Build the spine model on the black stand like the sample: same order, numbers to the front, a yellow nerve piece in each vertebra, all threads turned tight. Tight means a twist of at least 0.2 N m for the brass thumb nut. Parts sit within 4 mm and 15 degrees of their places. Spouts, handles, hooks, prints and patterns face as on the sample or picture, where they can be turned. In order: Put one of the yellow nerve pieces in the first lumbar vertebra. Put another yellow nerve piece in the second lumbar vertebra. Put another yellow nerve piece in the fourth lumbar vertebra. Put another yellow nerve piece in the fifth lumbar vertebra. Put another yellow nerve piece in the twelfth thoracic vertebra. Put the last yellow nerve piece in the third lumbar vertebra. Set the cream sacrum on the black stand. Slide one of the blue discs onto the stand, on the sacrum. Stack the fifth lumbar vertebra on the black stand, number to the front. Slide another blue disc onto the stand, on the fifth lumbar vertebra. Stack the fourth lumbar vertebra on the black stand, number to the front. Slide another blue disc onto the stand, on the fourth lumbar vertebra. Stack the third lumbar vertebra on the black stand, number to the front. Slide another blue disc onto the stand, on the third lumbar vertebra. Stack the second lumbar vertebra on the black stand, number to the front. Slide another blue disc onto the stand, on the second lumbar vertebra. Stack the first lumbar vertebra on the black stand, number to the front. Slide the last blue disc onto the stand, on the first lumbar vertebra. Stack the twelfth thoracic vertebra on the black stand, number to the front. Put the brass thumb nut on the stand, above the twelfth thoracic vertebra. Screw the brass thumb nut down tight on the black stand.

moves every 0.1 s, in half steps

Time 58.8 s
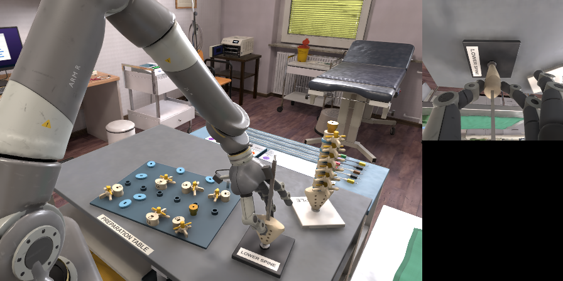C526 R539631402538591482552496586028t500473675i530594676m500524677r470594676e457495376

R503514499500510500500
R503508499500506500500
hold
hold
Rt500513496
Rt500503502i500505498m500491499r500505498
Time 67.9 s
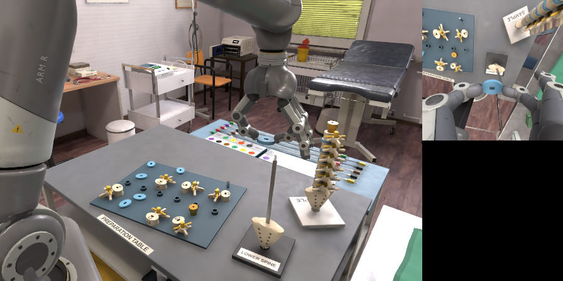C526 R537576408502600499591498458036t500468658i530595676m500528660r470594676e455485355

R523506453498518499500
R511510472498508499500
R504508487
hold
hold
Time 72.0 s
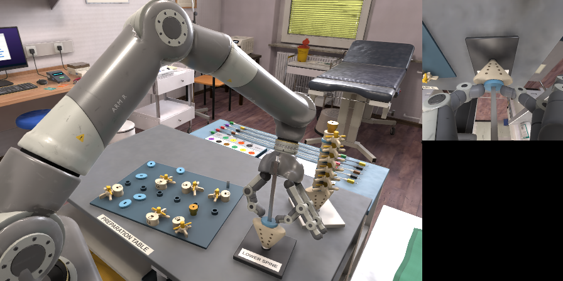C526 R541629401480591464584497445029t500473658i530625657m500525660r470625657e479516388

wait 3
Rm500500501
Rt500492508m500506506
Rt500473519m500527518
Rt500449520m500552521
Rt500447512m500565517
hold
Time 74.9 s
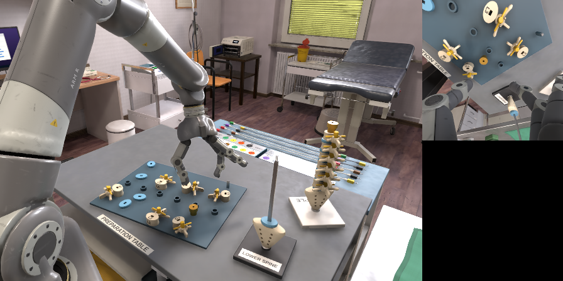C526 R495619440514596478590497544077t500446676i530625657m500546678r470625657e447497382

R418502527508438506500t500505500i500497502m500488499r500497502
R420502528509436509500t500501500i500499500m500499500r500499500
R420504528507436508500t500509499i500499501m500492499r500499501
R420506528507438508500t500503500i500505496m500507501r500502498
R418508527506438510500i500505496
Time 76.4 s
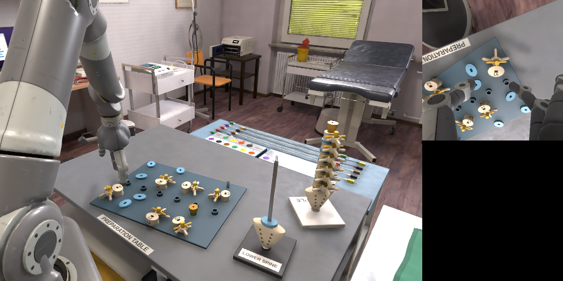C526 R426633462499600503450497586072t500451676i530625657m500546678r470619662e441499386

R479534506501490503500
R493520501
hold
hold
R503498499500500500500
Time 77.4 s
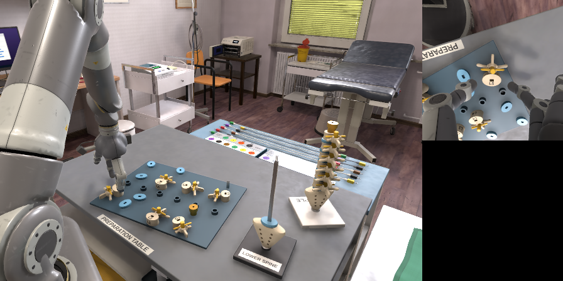C526 R424641463498600503446497584065t500454676i530625657m500543678r470619662e442503391

R500534500500498500500t500502500i500500499m500498500r500506495
R500528500t500505499i500498501m500493499r500505496
R500520500t500503500i500501499m500497500r500506495
R500512500t500511500m500490500
R501506498t500502500i500501500m500497500
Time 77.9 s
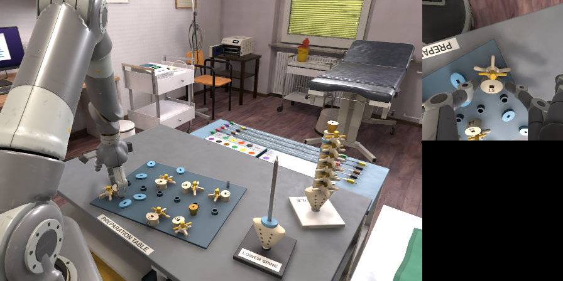C526 R423647463498600502445497583053t500460676i530625657m500536678r470624658e441507395

Rt500506499i500495504m500491498r500498502
Rt500501500i500499500m500499500r500501499
Rt500505499i500498502m500492498r500499500
Rt500510498i500494505m500487497r500496503
R500496500t500512497m500482495r500492506
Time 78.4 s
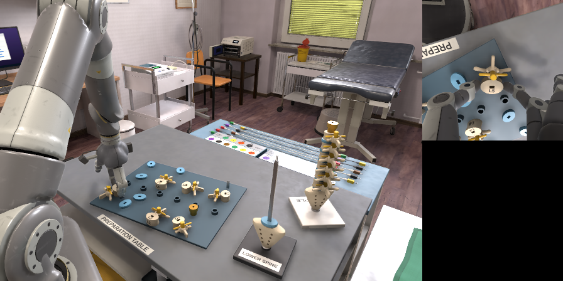C526 R424648463498600503445497584045t500463675i530622659m500531677r470619662e442507395

R500478500i500492506m500484496r500493506
R502456501500502500500t500512498i500492506m500483496r500495504
R506434496500510500500i500492505r500498502
R512420493500518500500i500492505r500497502
R525406485500530500500i500492505
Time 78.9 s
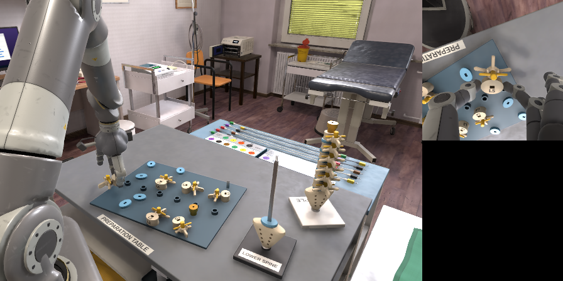C526 R425634462498600503451496587044t500464676i530609669m500531678r470609669e441500387

R537398478497538501500i500492505
R552400472497544501500i500492505
R561408470498548499500i500493504
R566418465500550500500
R569426463499552502500
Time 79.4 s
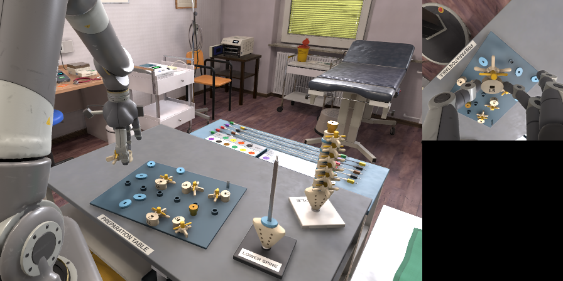C526 R439608455500600504491496600044t500465676i530599675m500531678r470606672e441488368

R573432460497554501500
R577436460498556499500
R576442459498558499500
R577446460498558499500
R580452459497558501500
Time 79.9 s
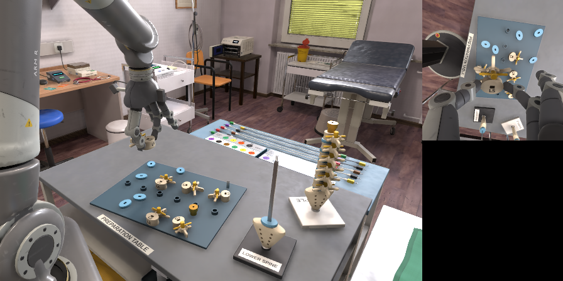C526 R460591444501600504544496590044t500465676i530598675m500531678r470606672e441482353

R580454459497558501500
R581456457498558499500
R582458455498558499500
R584462456498558499500
R585464457498558499500
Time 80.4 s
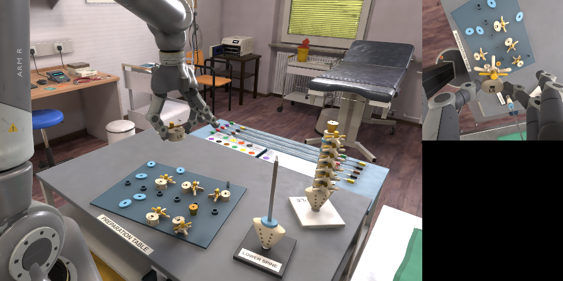C526 R482579432502600502585497552044t500465676i530598675m500531678r470606672e442480345

R586466455498556499500
R589468454498556499500
R590470453500556500500
R591474451500554500500
R593476450498550499500
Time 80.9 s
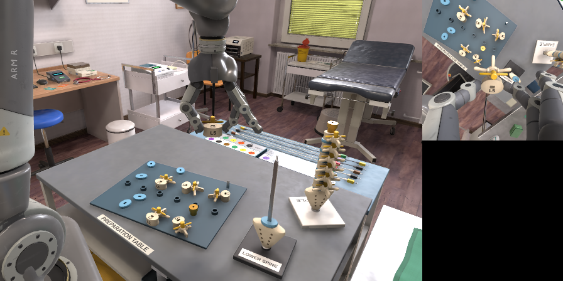C526 R507571419502600500600498501044t500465676i530598675m500531678r470606672e445480343

R598480450498548499500
R601486447499548497500
R601492447501544498500
R593502450500536500500
R581516457498528499500
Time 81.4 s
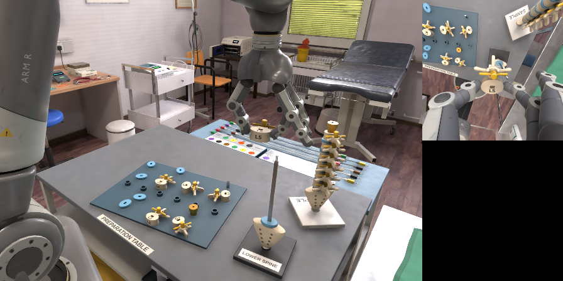C526 R534568405502600499591498459044t500465676i530598675m500531678r470606672e454482348

R553526473499518497500
R527526486501508498500e510506516
R507516495
R500506500
hold
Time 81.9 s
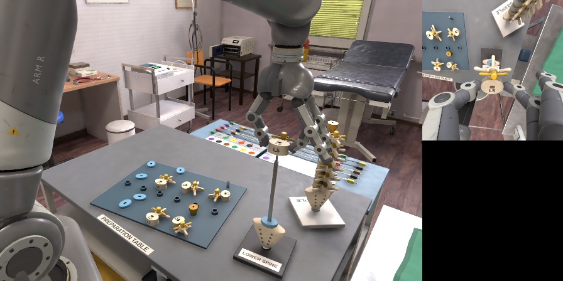C526 R542573401502600499587497452044t500465676i530598675m500531678r470606672e457484351

hold
R497508501
R497516501501502498500
R498518499
R498518499
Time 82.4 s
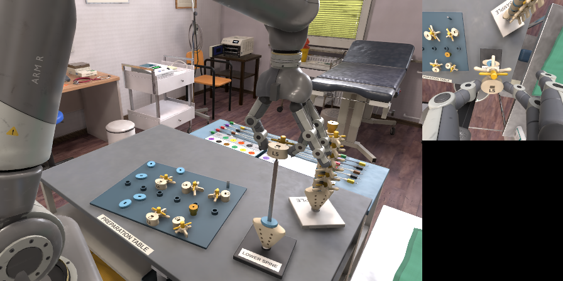C526 R541576400503600499587497451044t500465676i530598675m500531678r470606672e457484351

R500518500
R500520500
R500520500
R500522500
R500528500497500501500
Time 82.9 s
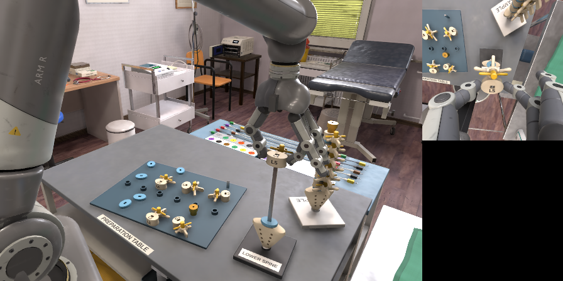C526 R541581401503600499587497451044t500465676i530598675m500531678r470606672e458485352

R500534500496500503500
R501542503488500507500
R503550504478500514500
R504558506470500516500
R504560506466500519500
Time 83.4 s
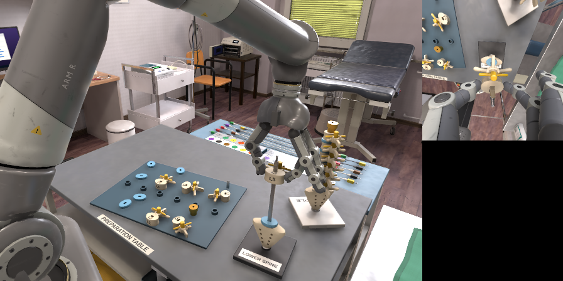C526 R541594401494598483587497451044t500465676i530598675m500531678r470606672e466492364

R502560505466500519500
R502560505470500516500
R503550504480500510500
R501542503491500505500
R500550500
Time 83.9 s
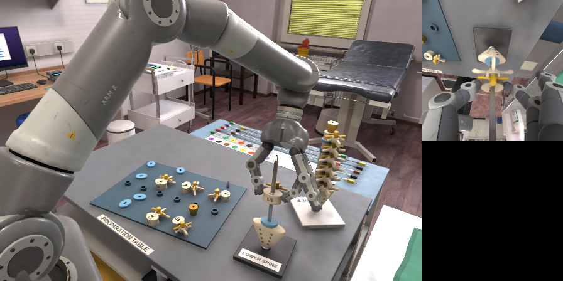C526 R542608401482591462587497452044t500465676i530598675m500532678r470606672e477506379

R500564500
R500560500500498500500
R500544500500496500500
R500530500500496500500
R499522502500496500500
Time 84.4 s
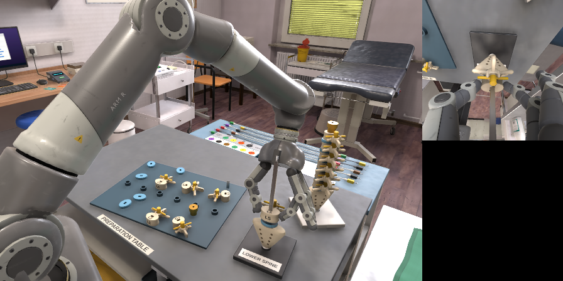C526 R542622401482591461588497453044t500465676i530598675m500532678r470606672e480511382

R500512500
hold
hold
Rt500507499i500501499m500486497r500503498
Rt500495503i500508495m500503503r500505496
Rt500467506i500515491m500525505r500509494
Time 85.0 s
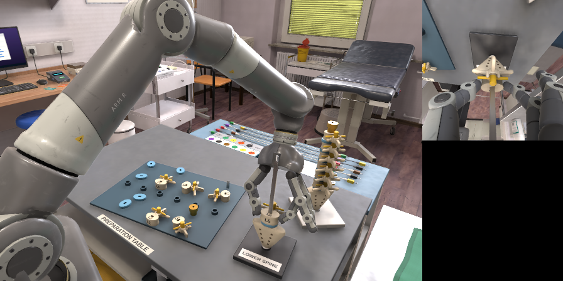C526 R542623401483591461589497454045t500464676i530599674m500532678r470607671e480512383

Rt500451502i500516490m500550502r500516487
Rt500450497i500516489m500553497r500516487
Ri500515489m500536495r500512490
Rt500485496m500517496
Rt500493498r500507494
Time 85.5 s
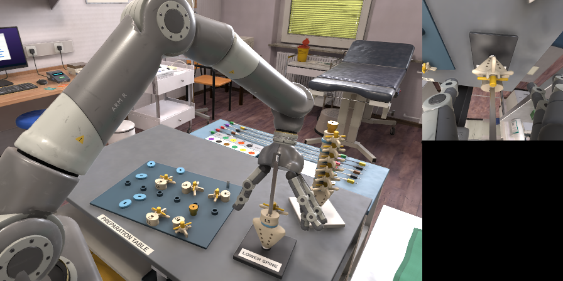C526 R542623401483591461589497454152t500411677i530623659m500588679r470618663e480512383

Rt500496499r500507494
R501496503t500506499m500491500
R505488509t500511499m500488500r500504496
R505478518t500510499m500489499
R502470528t500509499m500490499
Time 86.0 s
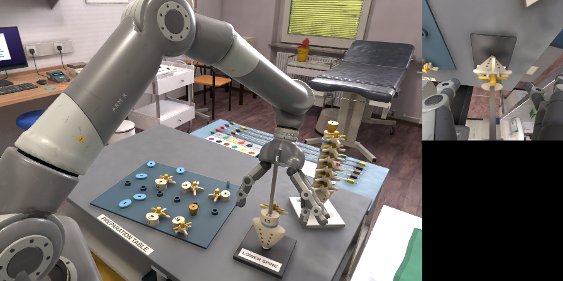C526 R542620403483591461589497454138t500418676i530624657m500579679r470624658e480512383

R496464536t500508500m500489500
R489462541t500507500m500488500
R479466543t500507500m500488500
R467472544503498499500t500506500m500488500
R455476547504496497500t500507499m500488500
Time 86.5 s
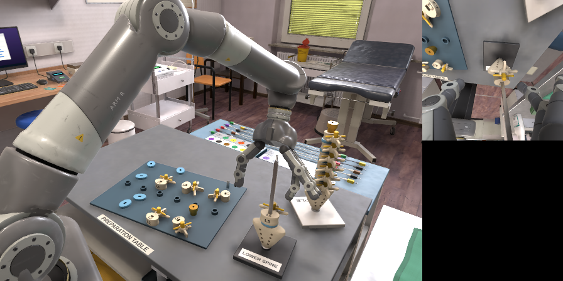C526 R538611415484591462589497455111t500428676i530625657m500562678r470625657e477511385

R441480547505494498500t500508499m500488500
R434486548505494498500t500508499m500488500
R430492544506494496500t500509500m500488495
R429498541508492497500t500509500m500488490
R426502537508492497500t500510500m500487483
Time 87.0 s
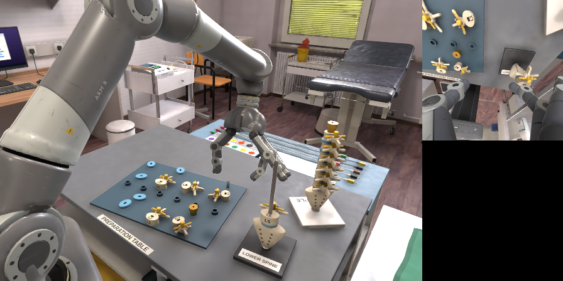C526 R520608427489593466592497461081t500439676i530625657m500543674r470625657e466505385

R427506536508492497500t500510500m500496492
R425508535510492498500t500510500m500496493
R426510533510492498500t500512493m500499497
R425514530511492496500t500512488m500498496
R425516530511492496500t500512484
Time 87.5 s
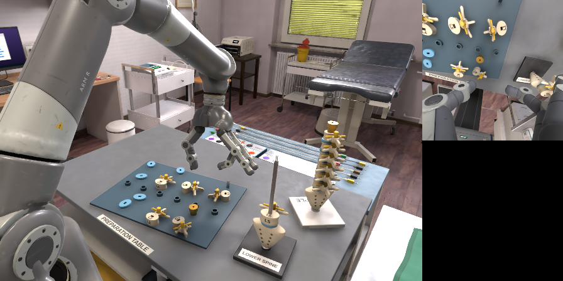C526 R500611437494596474595497468056t500456671i530625657m500535661r470625657e455499382

R427518527511490496500t500508493m500498499r500500501
R427520527510490498500t500503503i500497503m500494498r500496504
R427522527510490498500t500498502i500500499m500501500r500500501
R428524525512492499500t500500495m500502501
R427528522512492499500t500500494i500502498m500503501r500502498
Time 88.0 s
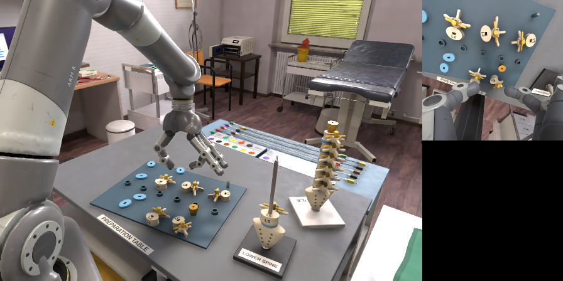C526 R480617445499598483597497476048t500462664i530623658m500533660r470623659e447496380

R429530523510490498500t500501495
R429534523510490498500t500500498
R430536521510492498500
R432538520510492498500
R435544519510492498500
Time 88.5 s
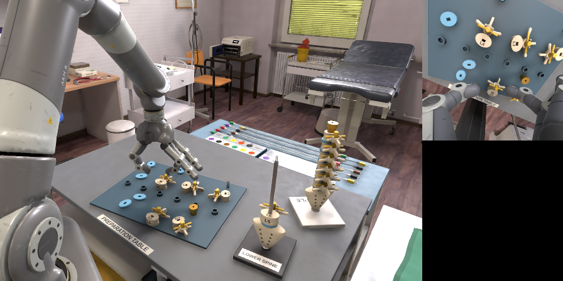C526 R460627451502600491599497484048t500463658i530625656m500534660r470625657e440496382

R438550519509494500500
R443554517509494500500
R451556514507494499500
R462554510506496501500
R475550506506498501500
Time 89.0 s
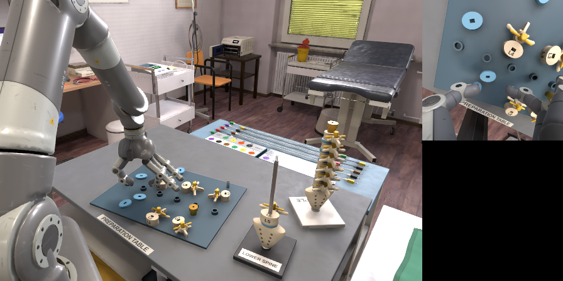C526 R446642455503600498599497489048t500463658i530625656m500534660r470625657e435501389

R488540503504498500500
R493528501
R497516501
hold
hold
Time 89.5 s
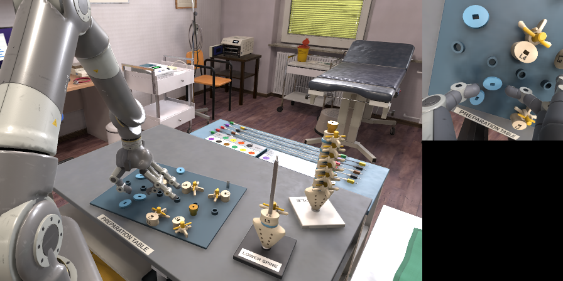C526 R444649456503600500599497490048t500463658i530625656m500534660r470625657e434504392

hold
hold
R500508500
R503516499
R502520501
R500516500t500503500m500496500
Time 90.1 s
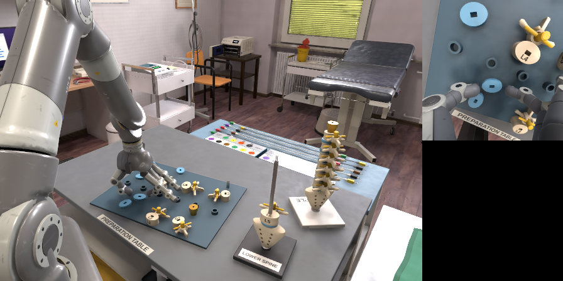C526 R444651456503600500599497490048t500463658i530625656m500534660r470625657e434506394

R499510497t500506500m500494500
R500504500t500502499i500498502m500495498r500498502
Rt500501500i500500501m500497500r500499500
R500500500t500506500m500495500r500500499
Rt500506500r500501499
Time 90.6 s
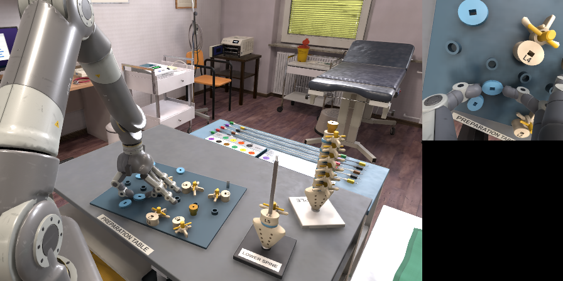C526 R444653456503600500599497490038t500467658i530625657m500528660r470623658e434506395

hold
R501496498t500502498i500499500m500494497r500499501
R503478499t500506497i500497503m500487494r500494505
R503454499t500510495i500493505m500481491r500493506
R507422495500502500500i500492506r500492506
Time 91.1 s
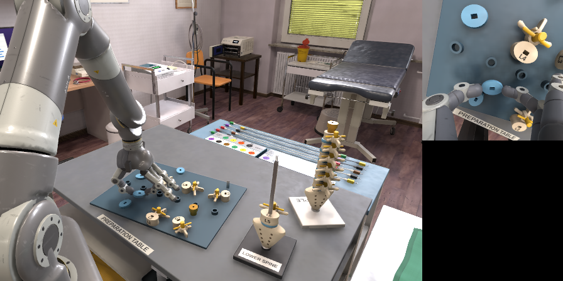C526 R444648456503600500599497490036t500468659i530619662m500528660r470620660e434504392

R516396490500504500500t500512494i500492506m500481491r500492506
R530382484500506500500i500492505r500492506
R545378475498508499500i500492505r500492505
R558384468497510501500i500492505r500492505
R568392462497512501500i500492505r500492505
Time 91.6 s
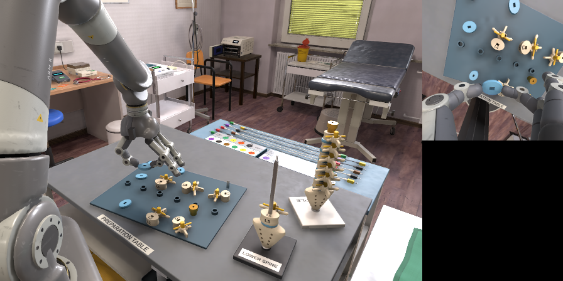C526 R454617450503600500599497484036t500468659i530607670m500528660r470608669e436489372

R577400455498512499500i500492505r500492505
R583406454498512499500r500492505
R589412450497512501500r500491504
R595420446497514501500
R601428444498514499500
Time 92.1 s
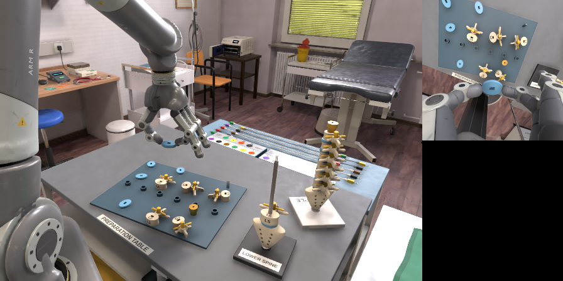C526 R477592437503600500596497472036t500468659i530599675m500528660r470596675e440482354

R603436443498512499500
R607444441497512501500
R608452439497514501500
R610462438498512499500
R614470435498512499500
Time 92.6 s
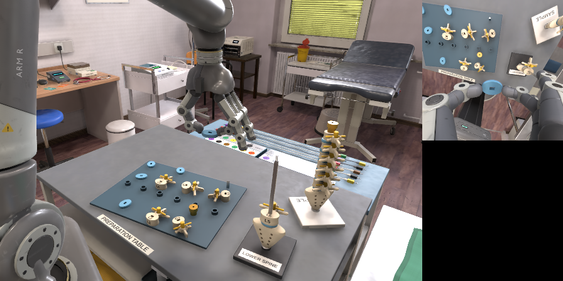C526 R506577421502600499592498461036t500468659i530599675m500528660r470595676e445481348

R616478436500510500500
R616488436500510500500
R608500437498508499500
R598510445499506497500
R570518461
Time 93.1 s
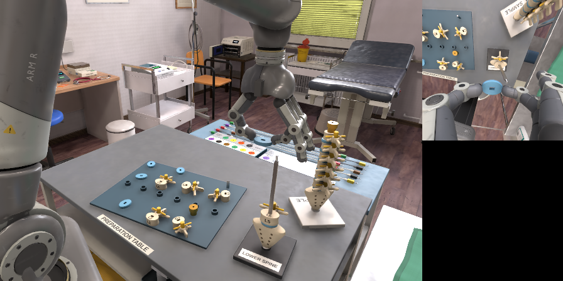C526 R536575404502600499588498453036t500468659i530599675m500528660r470595676e454484352

R541520475501502498500
R517512488
hold
R500500500
hold
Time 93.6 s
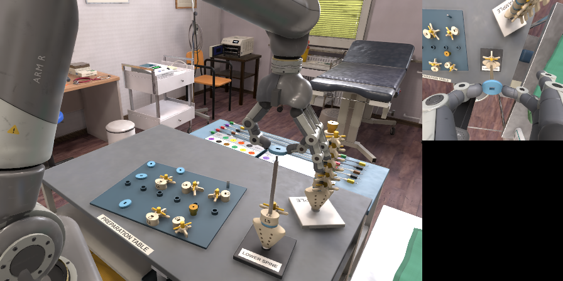C526 R541578400502600499588498452036t500468659i530599675m500528660r470595676e457485353

hold
R499508502497500501500
R500516500
R500522500
R500522500
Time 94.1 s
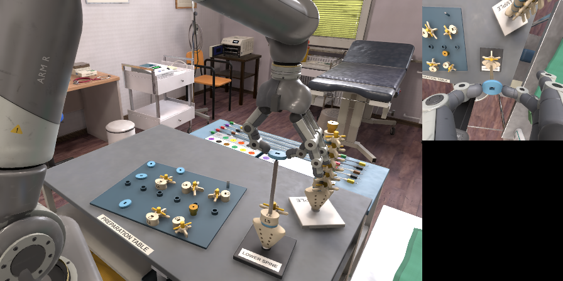C526 R542582401502600498588497452036t500468659i530599675m500528660r470595676e458485354

R500520500
R500520500
R500520500497500501500
R500524500496500503500
R501534503488500505500
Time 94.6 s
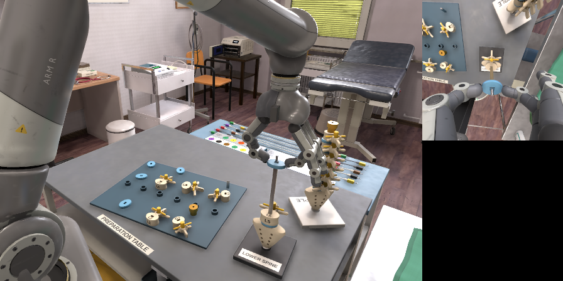C526 R541588400500600495588497452036t500468659i530599675m500528660r470595676e460487357

R501542503480500510500
R502552505472500517500
R503560504466500519500m500482492r500499501
R503562504467500517500
R501558503471500515500
